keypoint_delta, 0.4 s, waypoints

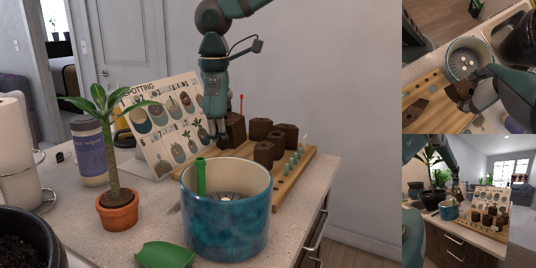R 51 227 647, 23 80 56, -31 60 -74, 45, tips 15 18 124, 23 78 125, 6 78 125. Base. Camera 1358, -1 36 93, 100 3 0

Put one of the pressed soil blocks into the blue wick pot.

R516502422441508501474490518t501512498i499493499m500494499 B500500500
